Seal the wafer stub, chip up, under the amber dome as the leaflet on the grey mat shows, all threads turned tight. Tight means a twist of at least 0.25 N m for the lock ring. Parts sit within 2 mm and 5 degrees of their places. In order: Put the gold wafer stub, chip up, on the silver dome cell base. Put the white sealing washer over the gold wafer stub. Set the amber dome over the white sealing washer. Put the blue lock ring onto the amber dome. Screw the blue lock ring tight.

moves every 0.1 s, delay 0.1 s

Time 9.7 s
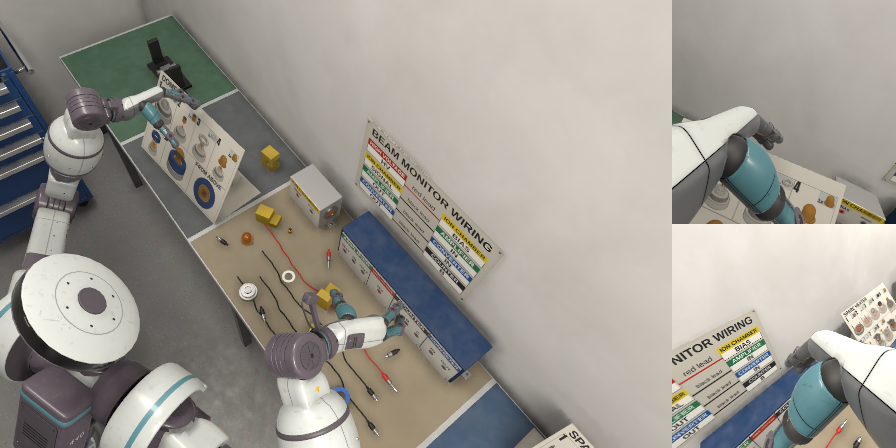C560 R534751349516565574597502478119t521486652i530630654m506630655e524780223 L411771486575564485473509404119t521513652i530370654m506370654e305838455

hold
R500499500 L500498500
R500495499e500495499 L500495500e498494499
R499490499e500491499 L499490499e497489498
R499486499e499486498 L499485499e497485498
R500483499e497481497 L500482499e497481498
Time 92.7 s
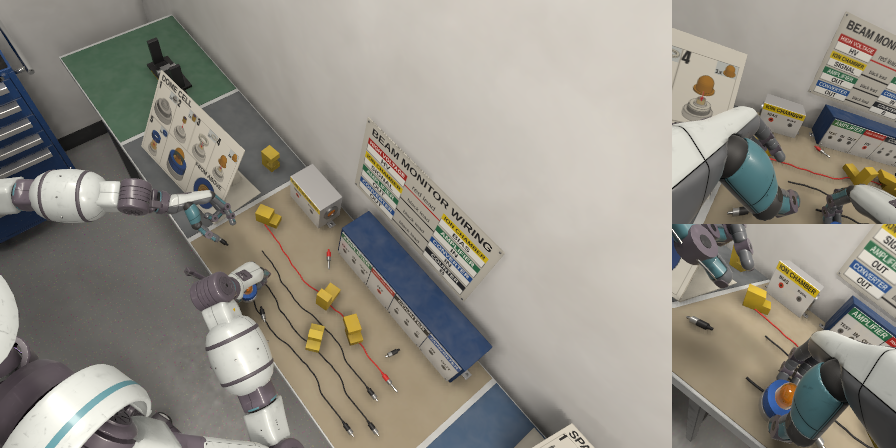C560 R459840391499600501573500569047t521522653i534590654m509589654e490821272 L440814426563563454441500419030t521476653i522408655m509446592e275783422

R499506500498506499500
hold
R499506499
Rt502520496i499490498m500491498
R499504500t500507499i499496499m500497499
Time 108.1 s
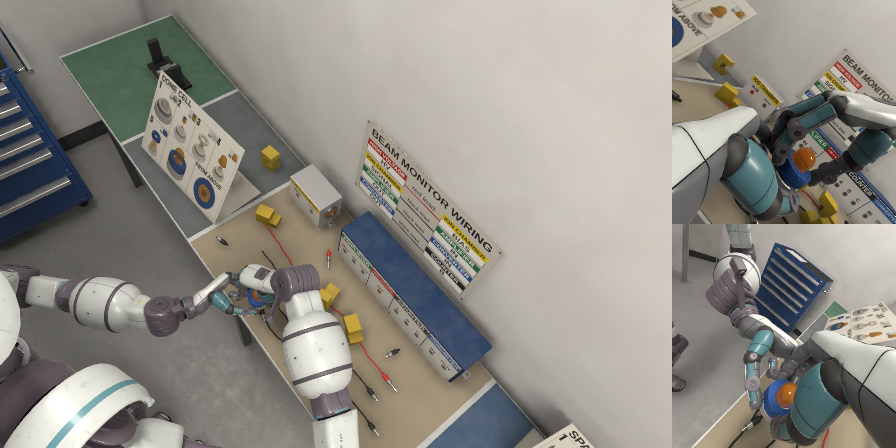C560 R469818377500600500420500560050t519522653i535592655m509593655e522778259 L467824378596520480479501402030t522476653i522407655m509444579e299831384

R500497500t500499500i500501500
R499498499t500495500i500505500m500505500
R499499499500499500500t501494500i500507500m500506500
R499499499500492500500t502496500i499505499
R499500500500484500500t502499500i499502500m500502500
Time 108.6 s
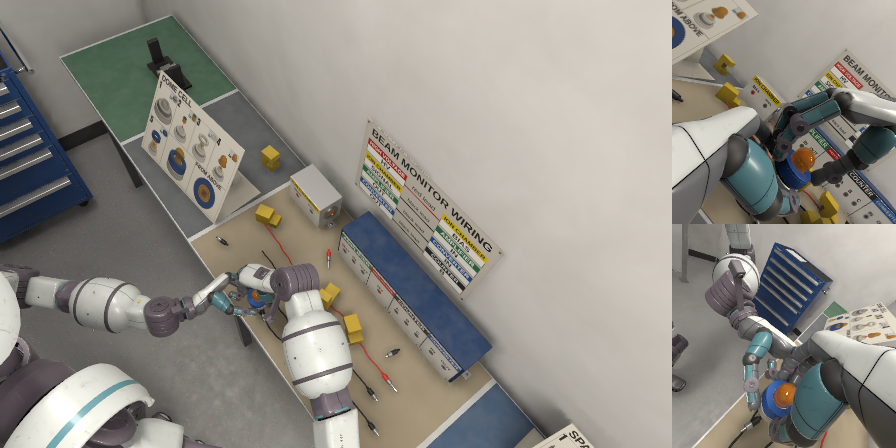C560 R469816377500600500420500559059t519518653i534598655m509597655e523778259 L467825378596520481480501402030t522476653i522408654m509444579e299831383

R500501501499474501500i500499500
R500500501499467501500i500499500
R500499501500464500500
R499499500500464500500
R499500500499468500500
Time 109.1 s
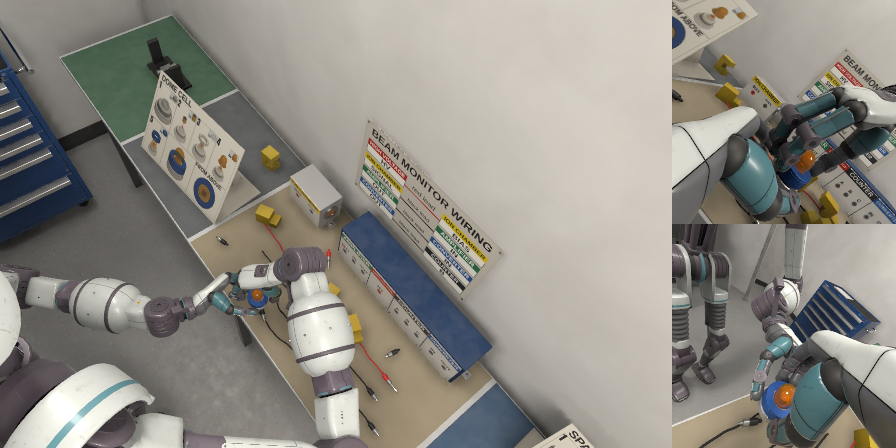C560 R469816377500600500401500514062t521517653i534599655m509599655e522781272 L467825378596520481480501402030t521476653i522408654m509444579e299831383

R499500501499476499500
R499500501499487499500
hold
R500500499499499500500
hold
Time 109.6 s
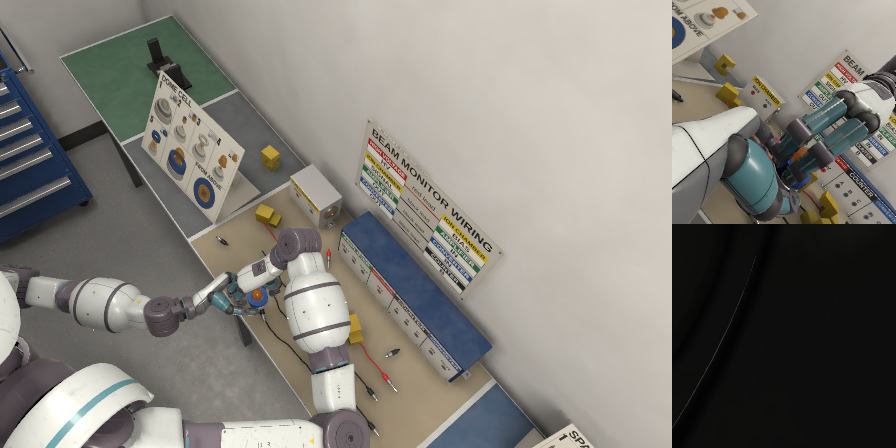C560 R469816377500600500403500478062t521517653i534599655m509599655e521783284 L467825378596520481480501402030t521476653i522408654m509444579e299831383

Rt500502500i500498500m500498500
R499503500t500505500i500495500m500495500
R499506500m500495500
Rt500504500i500495500m500495500
R500502499t500504500i500495500m500495500
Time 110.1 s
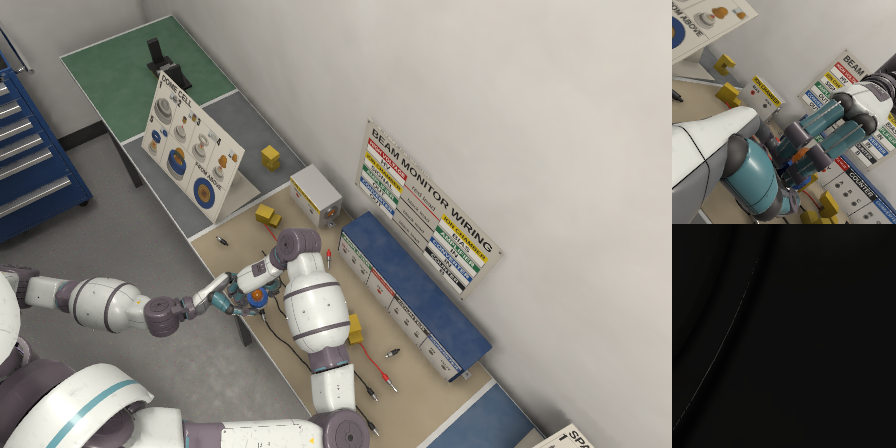C560 R469818377500600499403500477054t521521653i534595655m509595655e520783284 L467825378596520481480501402030t521477653i522408654m509444579e299831383

Rt500499500i500495500m500495500
R500500500t501503500i500499500m500498500
Rt501514498i499495499m500495498
R500500500500501500500t502524496i499491498m499491497
R500500500500506500500t502526495i499488498m499489497
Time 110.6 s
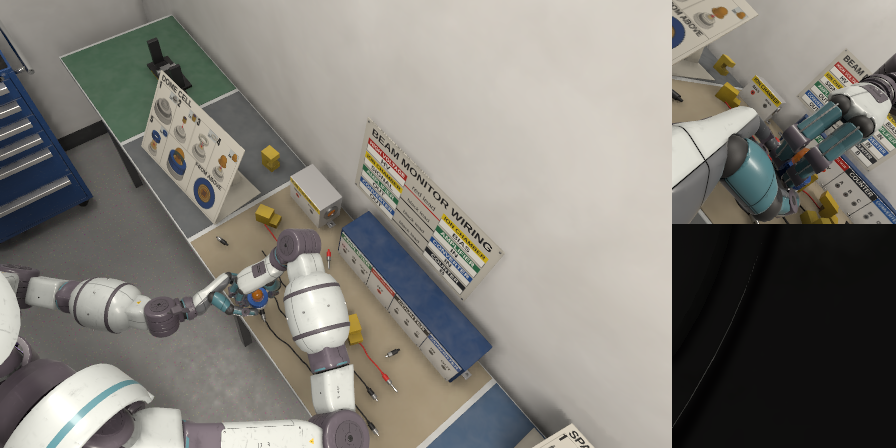C560 R469818377500600499403500477049t521522653i534591655m509592655e520784284 L467825378596520481480501402030t521477653i522408654m509444579e299831383

R500500500500512500500t502527494i499487497m499487496
R500500500500516500500i499486497
R500500500500517500500t505526494m500486496e503495482
R500500500500517500500
R500500501501518500500
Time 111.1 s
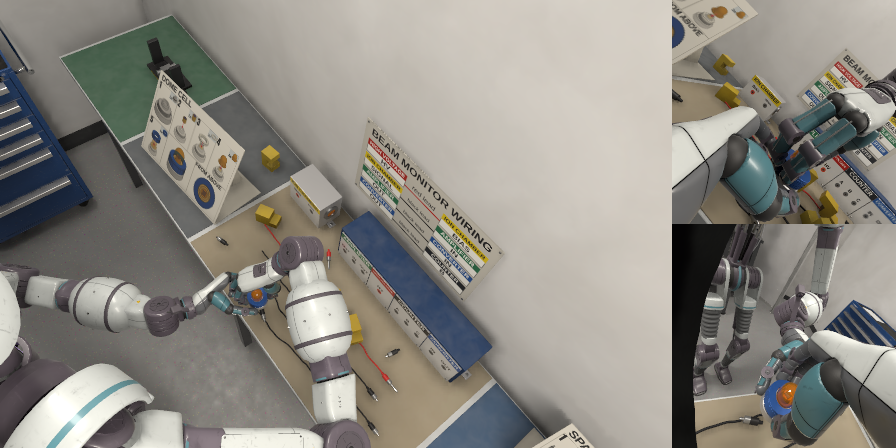C560 R469818377500600499400500499046t518524653i535590654m509592654e521783278 L467825378596520480479501402030t521476653i522408654m509444579e299831384

R500500500501518500500
R500499500501518500500t508526495
R501500500500518500500
R501500501500517500500
R501500501501516500500t510526494
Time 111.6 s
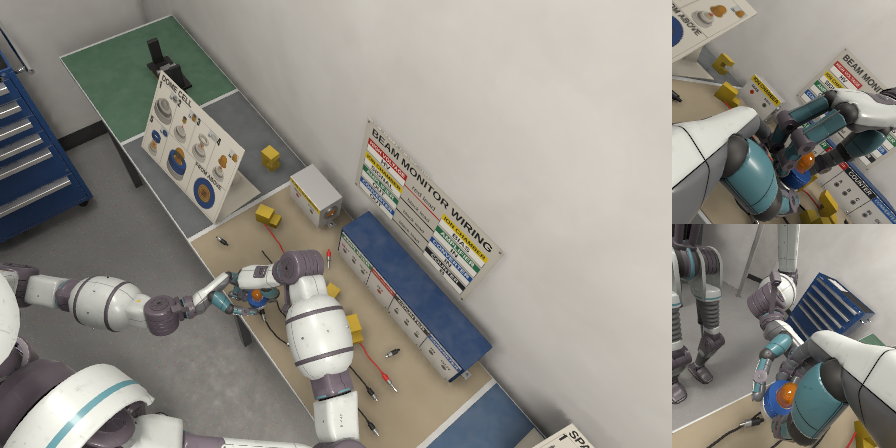C560 R469818377500600499405501530046t517524653i535590654m510591654e522781268 L467824378596520479479501402030t521476653i522407655m509444579e299831384

R501500500501514500500
R501500500501512500500
R500499501500510500500t512526494i496487497
R501499501500507500500
hold
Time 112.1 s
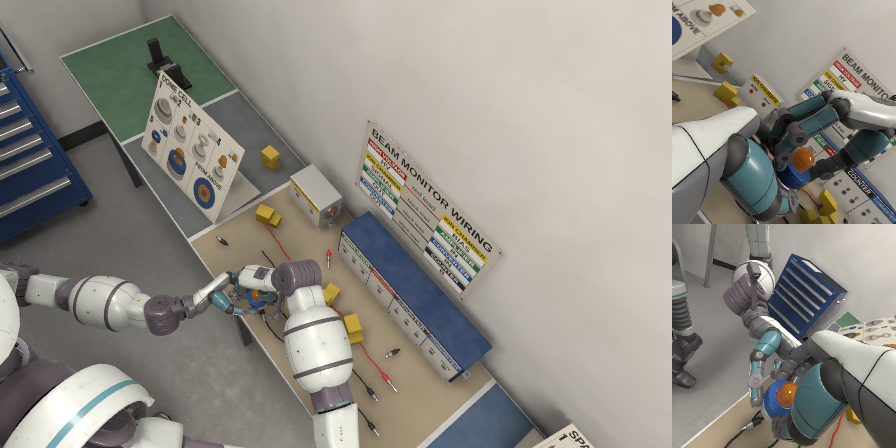C560 R469818377500600499413500550046t517524653i536590654m510592654e522780262 L467824378596520479478501402030t520475653i522407655m509444579e299830385

hold
Rt513526494
Lt504482497i503521496
Lt501494499i500507499
Rt513526494m498486496 L498500500t500501500i499500500
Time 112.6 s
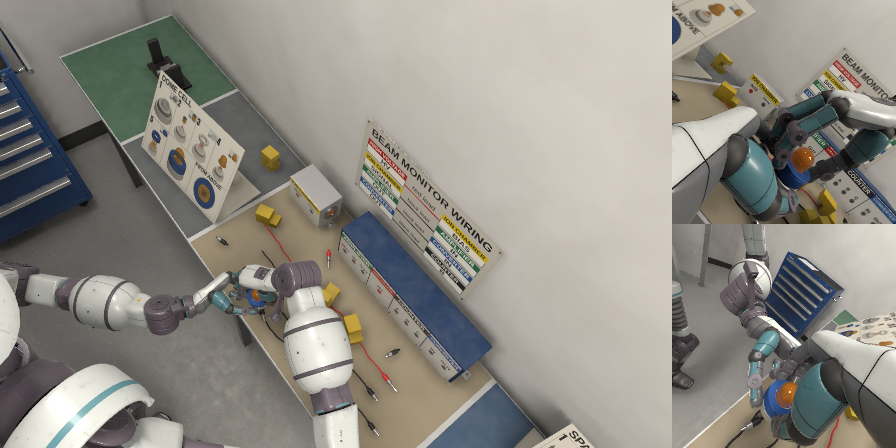C560 R469818377500600499414500551046t519524653i535590654m510591654e522780261 L467824378596520478478501402030t520475653i522406655m509444579e299830385

L498500500i499500500
L499500500i500499500
Rt501527494m500491497 L499500500t501500500
L497499501t501502500i501497500
Rt498527494 L488497503t501506500i500494500m500501504
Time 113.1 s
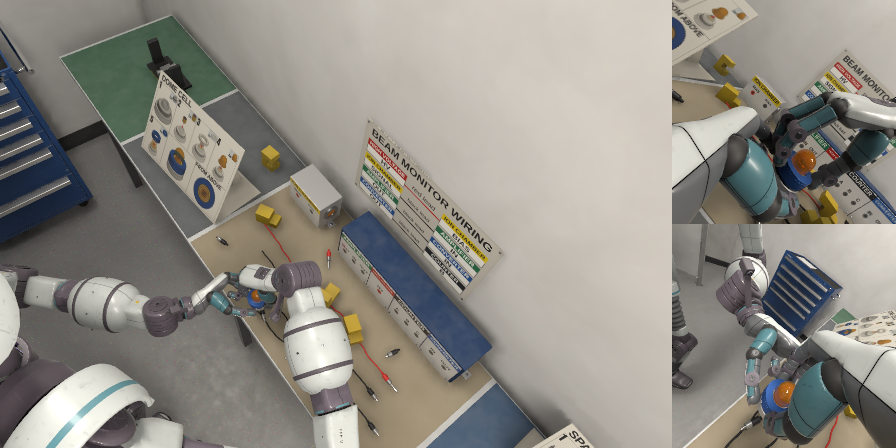C560 R469818378500600499415500553046t529523653i533591654m508588654e522779261 L466824377596520480480501402034t519479653i521404655m509444579e298831384

L477495505t502511500i500492500m500500507e477491506
R499499500 L466493509t501512500i499490499m500500507e466484509
R498501501500499500500t499527494 L460490513t501508500i500494499m500500507e459479509
R493510508500493501500 L464486522i500497500m500501506e462475514
R487522516499487501500t498527494m501490497 L473485532m500501506e470473520
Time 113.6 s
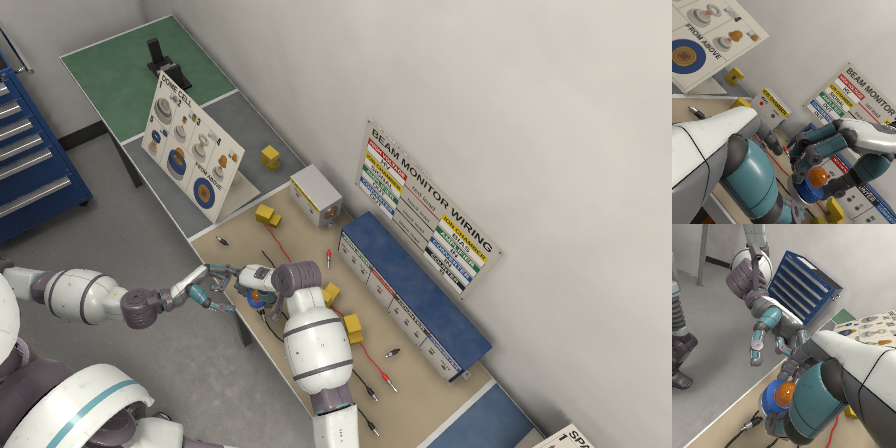C560 R469819378500600500414500551046t526523653i533591654m508589654e522780261 L450820382596520481480501402052t521491653i521393654m509445588e284824387

R484529522498483501500 L481484541e477472524
R483529524498481502500 L485484545e480472522
R483527521498482502500 L485487546e480479511
R485523517498486500500 L483490544e480482505
R490516508499492500500 L480495542e479486500
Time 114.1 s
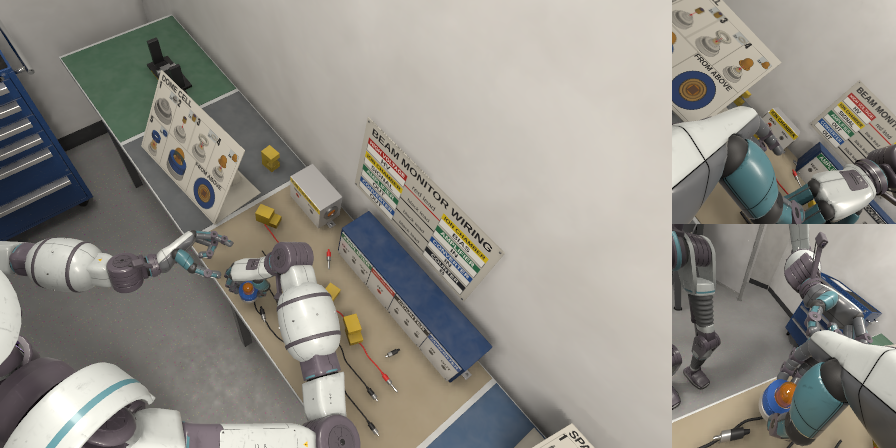C560 R460834389497600496402498522046t523524653i533591654m508590654e516791281 L440813405596520480480501402052t521492653i521393655m509446593e271810396

R497510502t500526494m501489497 L479497541e479486498
R501508499 L481500534e482490496
R501506500 L486500525e487495494
R500507499 L492503513
R500503500 L497500505
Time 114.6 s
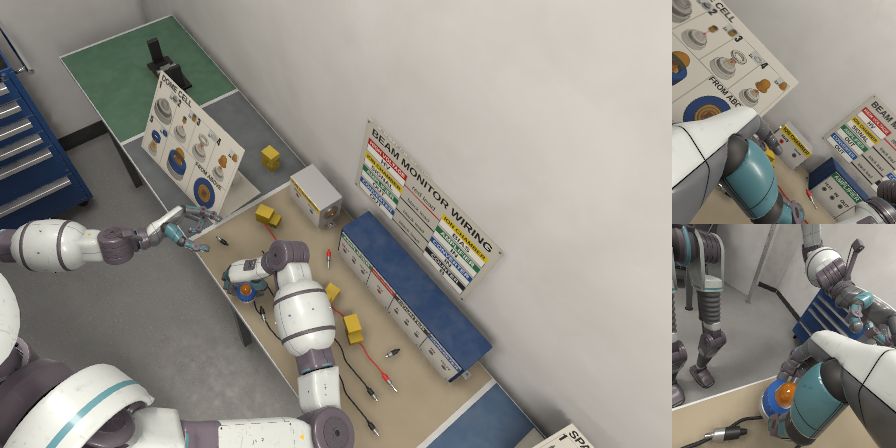C560 R458840390497600495402498517047t522524653i534591654m509590654e513795286 L431812423596520480479501402052t521492653i521393655m509446593e261804396

hold
R500501500
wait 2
R500500500t500513498i499493499m500494499
R500499500t499500500i500499500m500499500
Rt500499500i500501500m500501500
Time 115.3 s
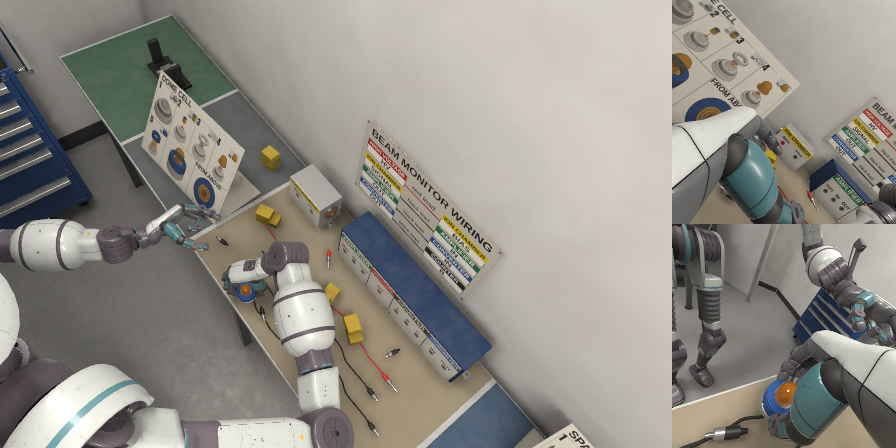C560 R458841390497600495402498517047t522523653i534591654m509590654e513795286 L431812423596520480480501402052t521492653i521393655m509446593e260804395

hold
Rt501500500i500501500m500501500
R500498500i500501500m500501500
R500487501t500496500i500505500m500505500
R501474501t499492500i499509500m500510500
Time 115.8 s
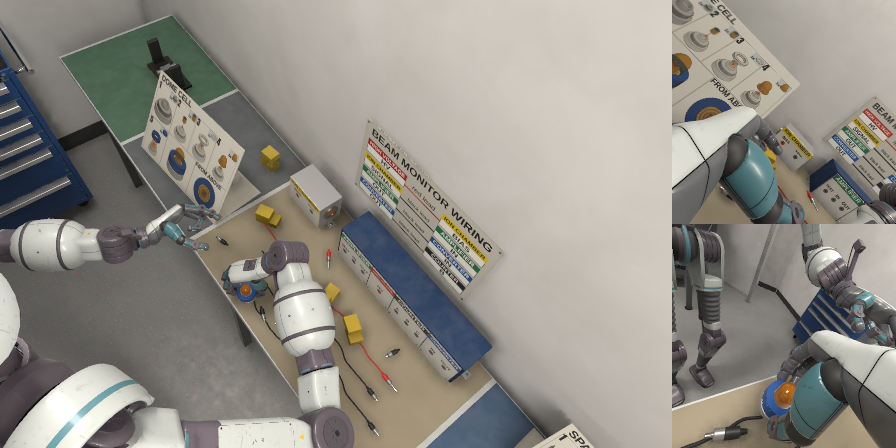C560 R458840390497600495402498518052t523521653i534593655m509593655e513795286 L431812424596520480480501402052t521492653i521393655m509446593e260804395

R501460502t499491500 L500499500
R501452503t499495500i500505500
R502447502t500499500
R501448501t500501500e510479512
R500455499
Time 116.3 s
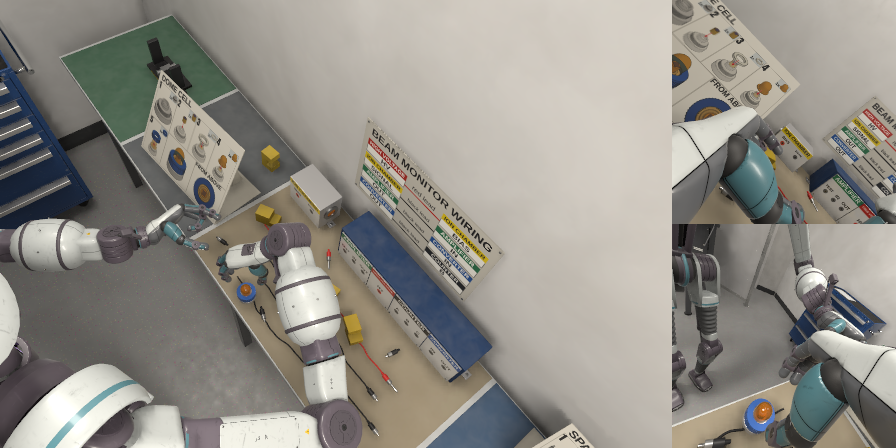C560 R459815391497600496402498518069t522513653i534602655m509602655e517788290 L431812424596520480480501402052t521492653i521393655m509446593e260804395

R498466497
R498482498
R499494500
hold
hold
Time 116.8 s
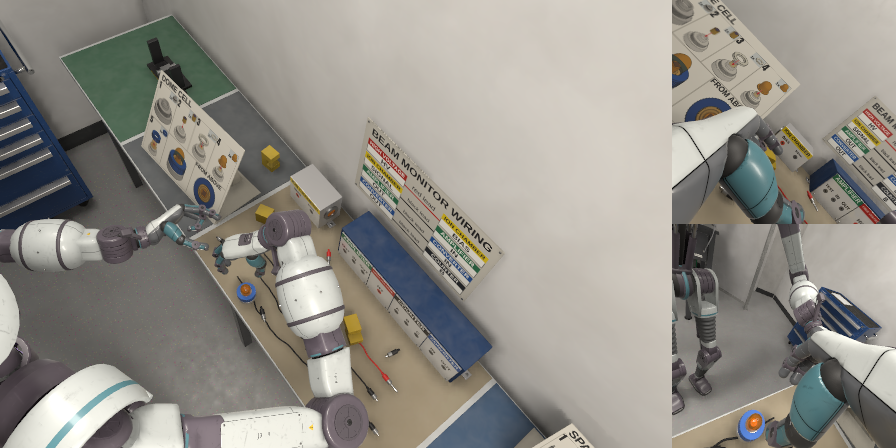C560 R458803390497600495402498518068t522513653i534602655m509602655e520782292 L431812423596520480480501402052t521492653i521393655m509446593e260804395

hold
hold
hold
hold
hold
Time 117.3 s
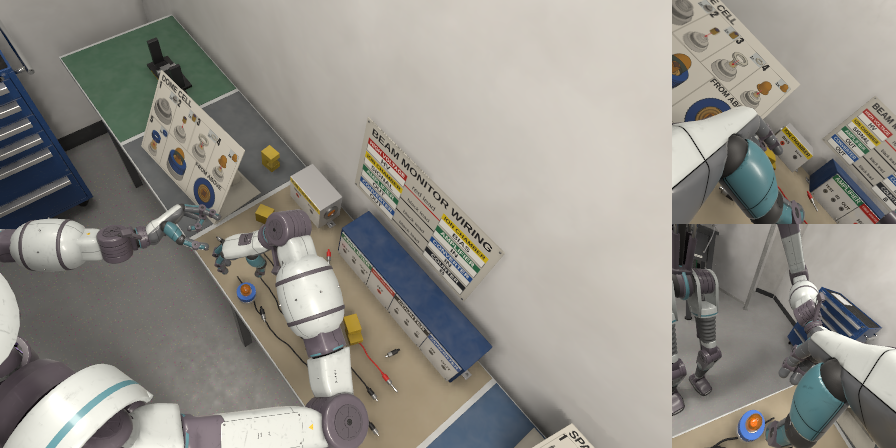C560 R458803390497600495402498518068t522513653i534602655m509602655e520782293 L431812423596520480480501402052t521492653i521393655m509446593e260804395

hold
hold
hold
hold
hold
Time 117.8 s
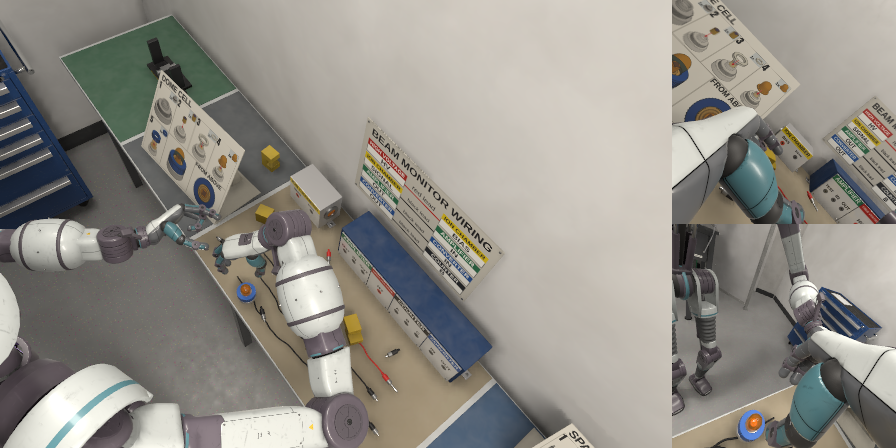C560 R458803390497600495402498518068t522513653i534602655m509602655e520782293 L431812424596520480480501402052t521492653i521393655m509446593e260804395

done
